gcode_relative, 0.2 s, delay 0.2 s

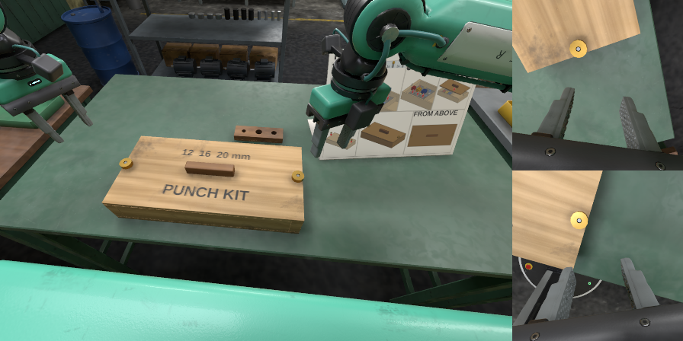R 429 -102 1021, -1 0 -100, 48 -88 -1, 50. L 426 413 1022, -1 0 -100, -87 49 1, 50. Base. Head 6 53. Camera 128 9 1323, 60 6 -80, 10 -100 0

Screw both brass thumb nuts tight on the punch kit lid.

M2
